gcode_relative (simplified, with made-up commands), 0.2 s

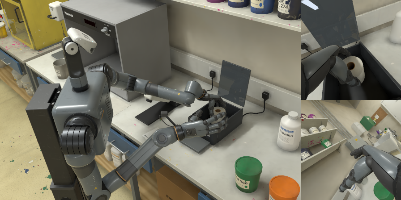R 558 -15 406, 66 75 0, 73 -64 25, 96, tips 17 -13 122, 29 106 124, 6 107 125, -18 107 121. L 638 394 104, 27 -26 -93, -70 -71 0, 73, tips 17 1 124, 27 -88 125, 6 -89 125, -16 -83 121. Camera 441 -1082 1234, -9 82 -57, 99 5 -10

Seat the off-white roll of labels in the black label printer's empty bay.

T2 G91 G1 X0.2 Y0.9 Z-15.5 A0.0 B0.0 C0.0 S57.9
